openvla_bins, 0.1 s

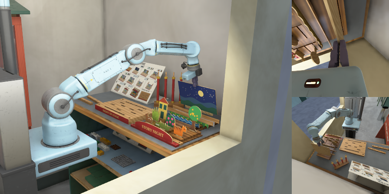R 270 -71 1612, 18 88 44, 73 -42 54, 3. Camera 603, 1 -96 -28

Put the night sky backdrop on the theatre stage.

115 122 129 128 128 127 4
